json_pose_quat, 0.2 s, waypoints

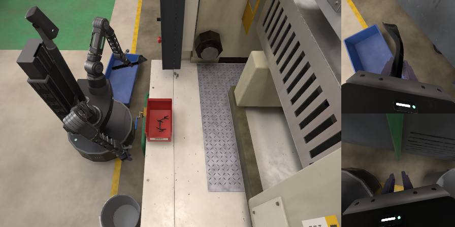R 336 -384 427, 25 6 -97, 38 -92 4, 24. L 246 570 425, 21 42 -88, 69 -70 -16, 32. Camera 627 -937 1937, 1 53 -85, 100 0 1
{"right": {"position": [0.336, -0.384, 0.427], "rotation": [0.006, -0.972, -0.196, -0.131], "gripper": 0.024}, "left": {"position": [0.246, 0.570, 0.425], "rotation": [0.161, -0.904, -0.352, -0.180], "gripper": 0.032}}

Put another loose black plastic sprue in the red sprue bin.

{"right": {"position": [0.336, -0.383, 0.408], "rotation": [0.005, -0.972, -0.197, -0.131]}, "left": {"position": [0.246, 0.570, 0.406], "rotation": [0.163, -0.904, -0.352, -0.182], "gripper": 0.000}}
